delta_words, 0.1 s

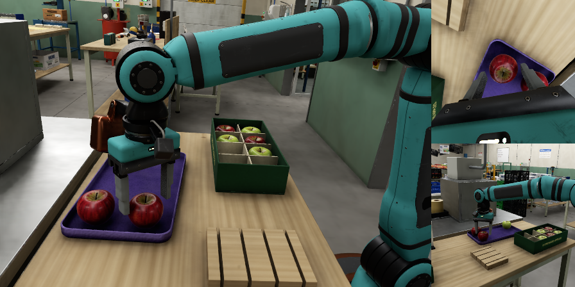R -99 318 486, 0 100 0, -74 0 -68, 73. Camera 1238, 3 39 92, 100 -8 0

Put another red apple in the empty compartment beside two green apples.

R right 0 tipaway 0 close 3
